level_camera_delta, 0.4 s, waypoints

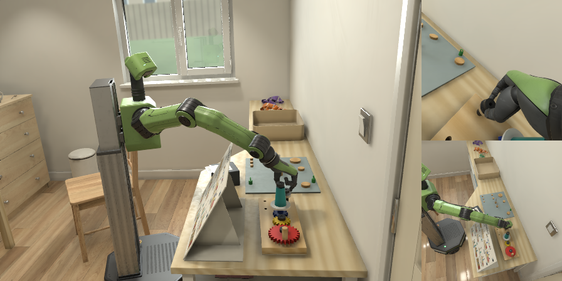R 249 643 1244, 1 100 3, 99 -1 12, 11, tips 14 29 125, 17 65 125, 6 45 69, -11 41 61. Base. Camera 737, -2 32 95, 100 6 0

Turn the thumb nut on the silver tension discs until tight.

R500499500500501500507t499495500i501505500m500500499r500500500 B500500500
